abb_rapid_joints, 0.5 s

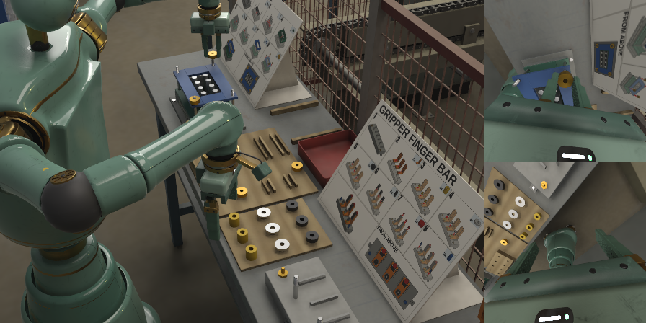R joints 121 49 -105 104 -109 109 -152, 471 -245 220, 0 -1 -100, -17 -98 1, 110. L joints 132 98 -118 104 128 -119 137, 346 550 144, 1 -1 -100, 100 0 1, 27. Torso joints 329. Base. Camera 607 -1144 1041, -8 79 -61, 100 9 -2
T_ROB_R: MoveAbsJ [120.9,48.8,-105.0,104.0,-109.5,109.0,-152.1], vmax, fine, tool0;
T_ROB_R: g_MoveTo 110.0;
T_ROB_L: MoveAbsJ [131.7,98.5,-117.7,103.8,127.9,-119.3,136.7], vmax, fine, tool0;
T_ROB_L: g_MoveTo 27.0;
Set_torso [328.7];
Set_base [0.0,0.0,0.0];

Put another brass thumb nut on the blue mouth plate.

T_ROB_R: MoveAbsJ [120.9,48.7,-105.0,104.0,-109.5,109.0,-152.0], vmax, fine, tool0;
T_ROB_L: MoveAbsJ [131.0,98.9,-118.5,104.3,125.7,-117.1,135.6], vmax, fine, tool0;
T_ROB_L: g_MoveTo 0.2;
